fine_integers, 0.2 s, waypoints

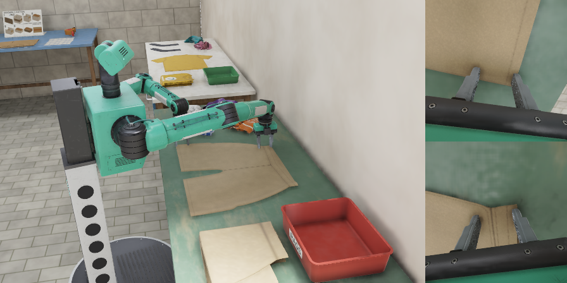R 776 3 15, 1 -1 -100, 97 -23 1, 51. L 404 212 15, 0 1 -100, -97 25 1, 51. Base. Camera -176 -1602 968, 34 83 -45, 92 -40 -3
77593,256,1486,24550,19355,51,5096,40384,21195,1529,-19286,24767,142,5098,0,0,0

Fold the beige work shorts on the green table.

77543,248,1121,24556,19370,19,4934,40423,21172,1401,-19249,24721,123,4868,-1,1,-1
